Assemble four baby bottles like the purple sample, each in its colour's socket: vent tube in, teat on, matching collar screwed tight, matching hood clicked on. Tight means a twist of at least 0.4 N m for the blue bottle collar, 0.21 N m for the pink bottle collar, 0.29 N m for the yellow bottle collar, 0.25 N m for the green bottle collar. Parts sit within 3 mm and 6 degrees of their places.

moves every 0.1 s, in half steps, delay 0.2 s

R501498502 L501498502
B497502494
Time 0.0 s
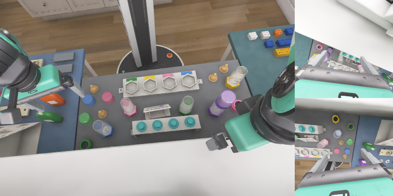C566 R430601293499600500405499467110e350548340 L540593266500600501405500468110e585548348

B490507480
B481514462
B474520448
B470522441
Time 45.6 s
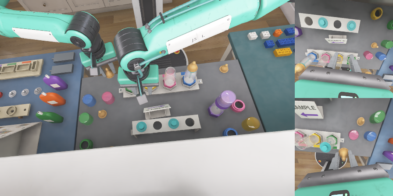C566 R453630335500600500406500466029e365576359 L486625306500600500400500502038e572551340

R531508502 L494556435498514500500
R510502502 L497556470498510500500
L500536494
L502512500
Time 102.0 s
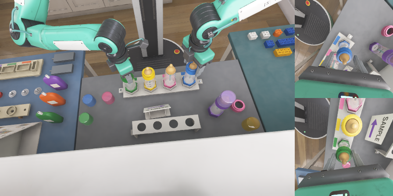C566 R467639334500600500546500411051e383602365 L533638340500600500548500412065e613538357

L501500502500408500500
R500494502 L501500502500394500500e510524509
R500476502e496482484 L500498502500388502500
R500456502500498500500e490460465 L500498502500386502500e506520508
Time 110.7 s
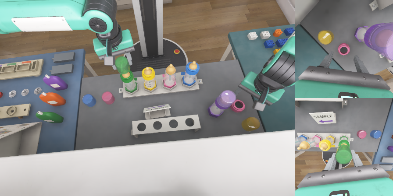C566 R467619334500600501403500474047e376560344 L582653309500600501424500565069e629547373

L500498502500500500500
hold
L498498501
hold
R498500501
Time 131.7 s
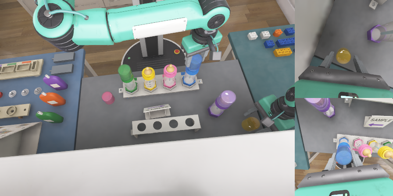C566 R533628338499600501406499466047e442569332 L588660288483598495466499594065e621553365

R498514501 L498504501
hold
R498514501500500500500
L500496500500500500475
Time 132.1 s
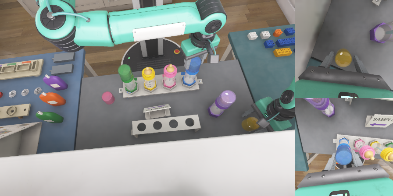C566 R533632339499600500406500466048e442571333 L588665288483598494466500594065e619557365

hold
hold
hold
hold
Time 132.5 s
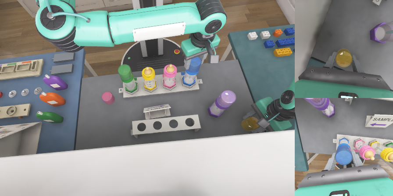C566 R533632339499600500406500466048e442571333 L588665288483598494466499594047e619557365

hold
L498498501500500498493
R498510501
R498498501
R498484501
R498482501 L500498502
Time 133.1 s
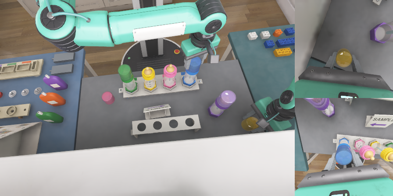C566 R533632339499600500406500466048e442571333 L588665288484599495466500594047e619557365

hold
hold
hold
R498506501
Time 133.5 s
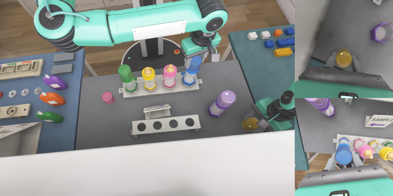C566 R533630339499600501406500466048e442570332 L588665288483598495466499594047e619557365

R498512501
R498510501
R498502501500500500517 L498496501
L497480503e500486498
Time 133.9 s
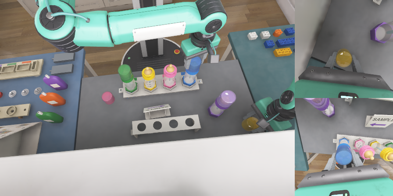C566 R533632339499600500406500466048e442571332 L588665288484598495466499594047e619556365

L493456511498498500500e512470501
L481430536500492500500e532446520
R499494504 L467416566500484500500e545430534
R499478504 L456410584500480498500
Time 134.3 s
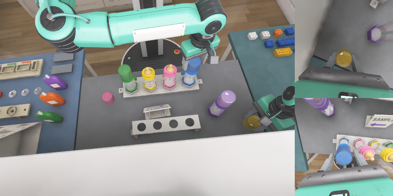C566 R533632338499600501406500466065e441571332 L587659290484598494464500593047e621553365

R498454501 L446414590502478499500e544448548
R493420494 L439416586504478499500e536466544
R486398488e498468491 L432420582504476501500e525468533
R467402467e473450483 L421422575502476500500
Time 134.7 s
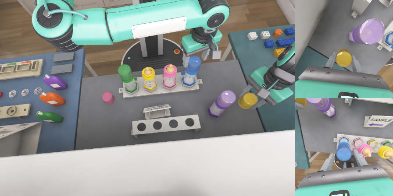C566 R533625338499600500406500466065e441569332 L578641307486599492451501587047e631538375

R445424441e449448481 L413424569502476500500
R428458418 L401426558502474500500
R419496412 L391434547500474500500
R417520411 L383446539500474500500
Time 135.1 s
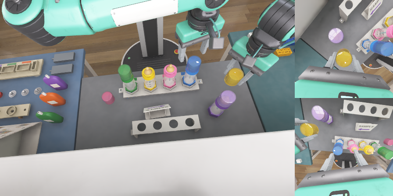C566 R525607329500600500406500466065e435558328 L562625322488599490436500577047e635530379

R416534415 L378458533500474502500e437478430
R410542424 L373472530500474502500e421484420
R402544438 L370484525500474502500e406494414
R395546457 L367496520500474502500e395508416
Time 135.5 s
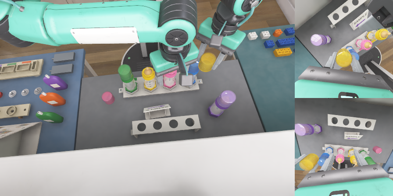C566 R507612310500600501406500466065e419558328 L537614330490599487422500563047e625525369

R390548476 L368506518499474504500e384516421
R386550500 L370516517500474502500e378526428
R386544517498500500500 L375518514498476501500e375530438
R390544536 L398520511498480501500e396526455
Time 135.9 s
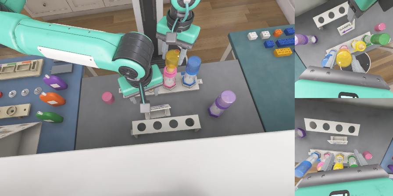C566 R484622302500600501406500466065e401561333 L509615334492599485411500546047e603525351

R393542547 L428516507500486502500
R398546555 L466508506500492502500
R402550554 L491502504
R411562552
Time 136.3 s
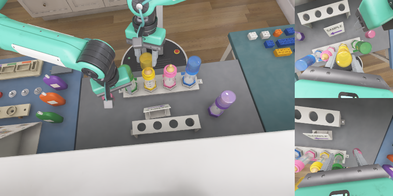C566 R461632310500600500406500465065e379564343 L489619336494598483406500535047e581530341

R420572546
R445570531
R473558516
R492532506
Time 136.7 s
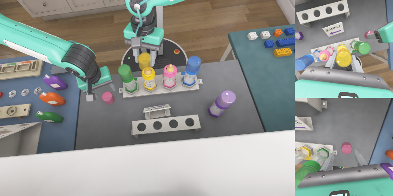C566 R442646321500600500406500466065e363566357 L489619336494598483406500534047e579531341

R501510504
hold
hold
hold
